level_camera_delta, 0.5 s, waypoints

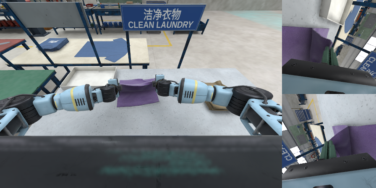R 115 464 518, -3 51 86, 5 86 -51, 2. L -164 472 483, 1 52 85, -7 -85 52, 3. Base. Head 0 50. Camera 617, 0 77 64, 100 0 0

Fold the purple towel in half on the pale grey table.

R503537467496499498498 L502538463496499498497 B500500500
